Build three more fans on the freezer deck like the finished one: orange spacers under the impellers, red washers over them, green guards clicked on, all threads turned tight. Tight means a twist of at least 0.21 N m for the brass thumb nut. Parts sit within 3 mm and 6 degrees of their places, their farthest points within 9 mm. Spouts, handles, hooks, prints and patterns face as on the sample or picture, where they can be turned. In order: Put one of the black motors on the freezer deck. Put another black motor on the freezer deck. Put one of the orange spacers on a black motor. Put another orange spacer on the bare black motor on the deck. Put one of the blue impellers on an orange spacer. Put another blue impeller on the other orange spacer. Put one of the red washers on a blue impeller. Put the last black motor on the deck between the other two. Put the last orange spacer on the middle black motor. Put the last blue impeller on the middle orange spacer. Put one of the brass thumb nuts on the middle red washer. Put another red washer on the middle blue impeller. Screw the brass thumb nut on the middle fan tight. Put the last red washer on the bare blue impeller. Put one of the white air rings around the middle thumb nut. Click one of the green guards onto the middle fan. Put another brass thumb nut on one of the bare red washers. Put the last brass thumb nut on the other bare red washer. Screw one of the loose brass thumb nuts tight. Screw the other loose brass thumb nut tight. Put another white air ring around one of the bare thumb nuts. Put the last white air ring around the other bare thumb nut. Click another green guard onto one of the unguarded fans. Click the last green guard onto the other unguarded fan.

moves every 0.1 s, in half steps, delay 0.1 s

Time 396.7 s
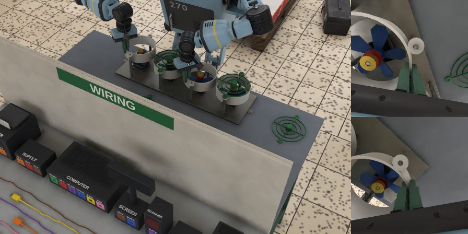C547 R442828667500600498409499460003e389784724 L514836625500600499410500457004e584751623

R501510501
R501510501
R500510500
R500510500
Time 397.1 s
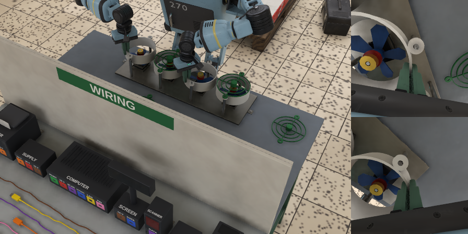C547 R442831667500600498409499460003e389785724 L514836625500600499410500457004e584751623

R500512500
R500512500
R500510500
R500510500
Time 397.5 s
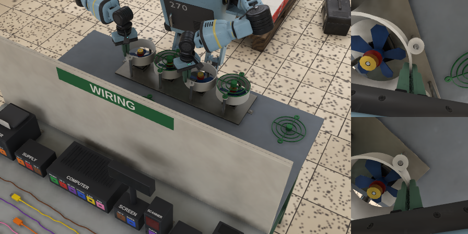C547 R442833667500600498409499460003e389786724 L514836625500600499410500457004e584751623

R500510500
R500510500
R500512500
R500500500500500500500 L500500500
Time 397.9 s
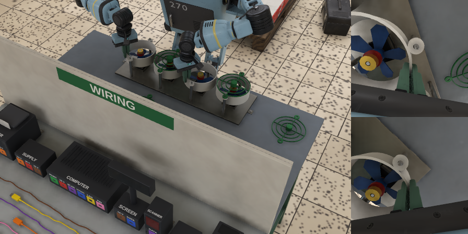C547 R442835667501600498409500460003e389787725 L514836625500600499410500457004e584751623

R500500500501500501500
hold
hold
hold
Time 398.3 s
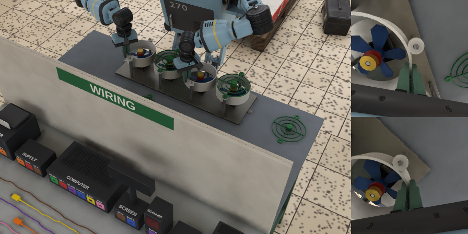C547 R442835667501600498409500460003e390787724 L514836625500600499410500457004e584751623

hold
R500498500
R499486501
R500468500
R501444501
R501428501500500500500
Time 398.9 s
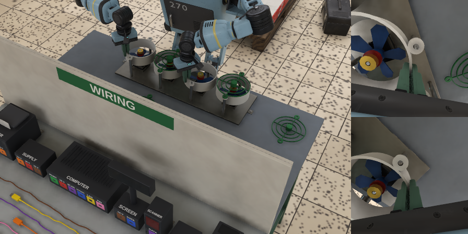C547 R442832667500600499409500460003e389785724 L514836625500600499410500457004e584751623

R500436500
R501458499
R500480500
hold
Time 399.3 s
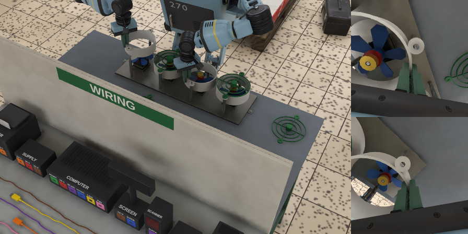C547 R442819668500600498409499459003e390780722 L514836625500600499410500457004e584751623

hold
hold
R500502500
R499504501499500501500
R499508501
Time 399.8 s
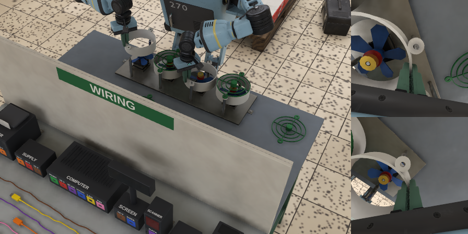C547 R442818668500600498409499460003e389780722 L514836625500600499410500457004e584751623

R500510503
R501510501
R500510500
R500512500
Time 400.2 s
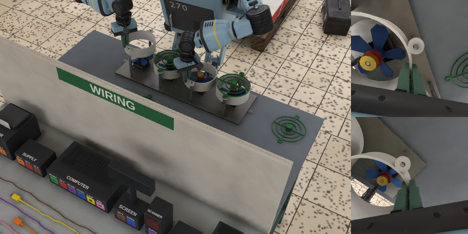C547 R442821668499600498409498460003e389781723 L514836625500600499410500457004e584751623

R500512500
R500510500
R500510500
R500510500
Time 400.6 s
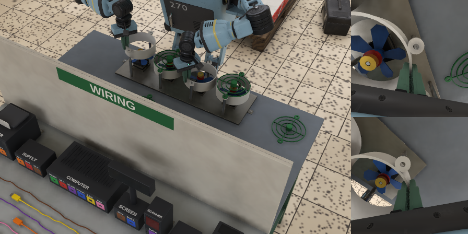C547 R442823668499600498409498460003e389782723 L514836625500600499410500457004e584751623

R500510500
R500510500
R500510500
R500510500
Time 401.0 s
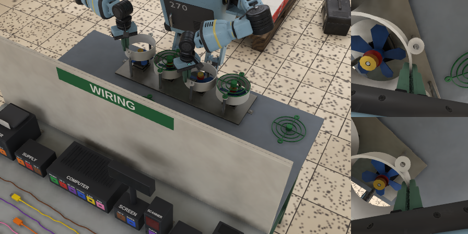C547 R442825668499600498409498460003e389783724 L514836625500600499410500457004e584751623

R500510500
R500510500
R500510500
R500510500
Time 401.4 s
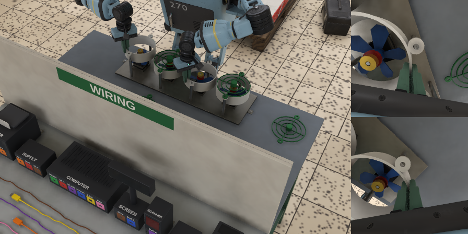C547 R442828668499600498409498460003e389784724 L514836625500600499410500457004e584751623

R500510500
R500510500
R501512499
R500512500
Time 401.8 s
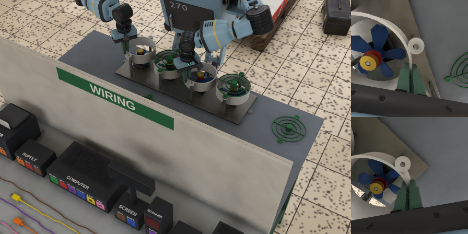C547 R442830668500600498409499459003e389785724 L514836625500600499410500457004e584751623

R500500500500500500500
hold
R500498500500500503500
hold
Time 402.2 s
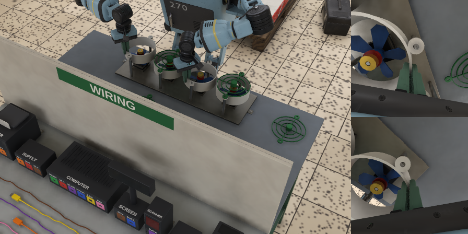C547 R442830668501600498409500459003e389785724 L514836625500600499410500457003e584751623

hold
hold
R500496500500502503500
R500492500500500503500
R502492496500494500500
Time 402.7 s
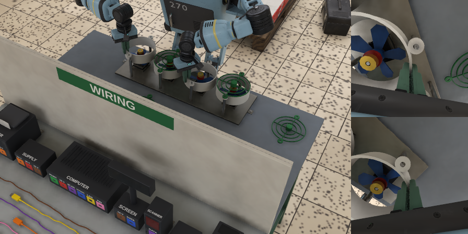C547 R442829668499600498408498460003e390785724 L514836625500600499410500457003e584751623

R503494494501490499500
R502498496501492499500
R500504497
R500510500
